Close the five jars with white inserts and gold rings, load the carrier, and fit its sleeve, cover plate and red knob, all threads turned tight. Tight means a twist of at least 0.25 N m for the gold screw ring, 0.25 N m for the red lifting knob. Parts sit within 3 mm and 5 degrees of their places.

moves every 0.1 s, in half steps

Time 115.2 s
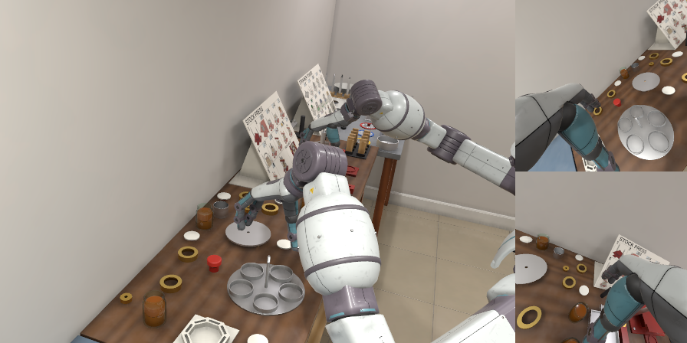C525 R561657616500600500421500561119t521486652i530630654m506630655e678651644 L517652488500600500580500439119t522514652i530370654m506370654e565664382

hold
R510494492
R524482482
R542468468
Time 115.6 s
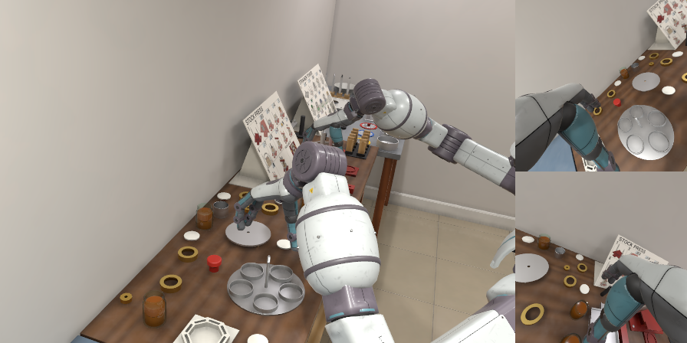C525 R565655613500600500421500561119t521486652i530630654m506630655e679650644 L517652488500600500580500439119t522514652i530370654m506370654e565664382

R554460457
R554462457e525456509
R543468467e530442509
R528480480e523452505
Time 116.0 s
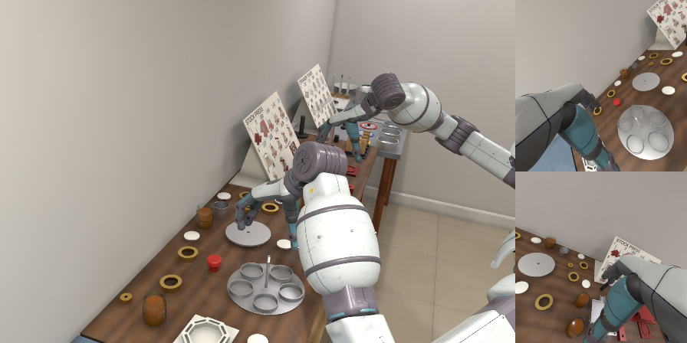C525 R575647606499600501421499561119t521486652i530630654m506630655e684642646 L517652488500600500579500439119t522514652i530370654m506370654e565664382

R511492491
hold
hold
hold
